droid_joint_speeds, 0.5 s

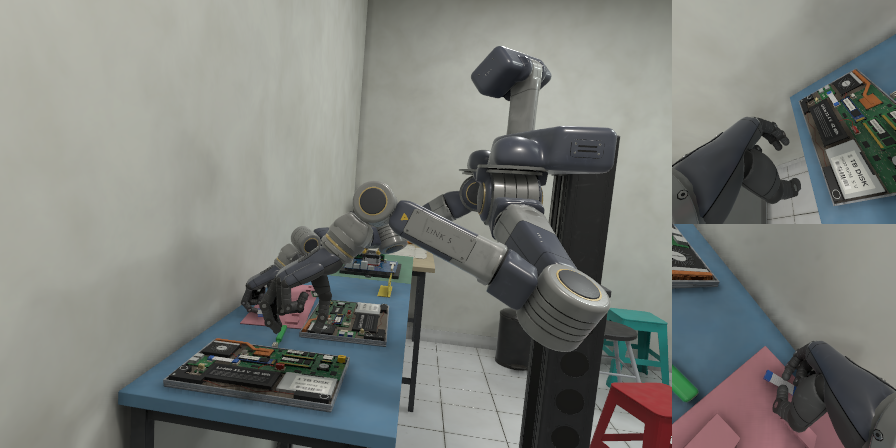R joints 12 60 -72 56 41 -51 25, 653 -14 10, 2 2 -100, 93 36 3, 1, tips 18 34 106, 19 57 107, 6 44 69, -10 40 61, -21 39 56. L joints 93 65 -74 109 57 -77 19, 434 427 152, 0 0 -100, -98 -20 0, 52, tips 15 -13 124, 24 -80 125, 7 -80 125, -10 -40 66, -22 -39 60. Torso joints 604. Base. Camera 259 1136 404, 17 -98 -11, -98 -18 7

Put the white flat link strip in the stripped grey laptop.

[0.03, 0.08, -0.02, 0.08, 0.06, -0.07, 0.03, 1.00, 0.000, 0.000, 0.000, 0.000, 0.000, 0.000, 0.000, 0.000, -0.007, 0.000, 0.002, -0.006, -0.002, 0.003, -0.005, 0.00, 0.01, 0.01, 0.00, 0.01, 0.00, 0.00, 0.46, 0.000, 0.000, 0.000, 0.000, 0.000, 0.000, 0.000, 0.000, 0.000, 0.000, 0.000, 0.000, 0.000, 0.000, 0.000, -0.003, 0.000, 0.000, 0.000]
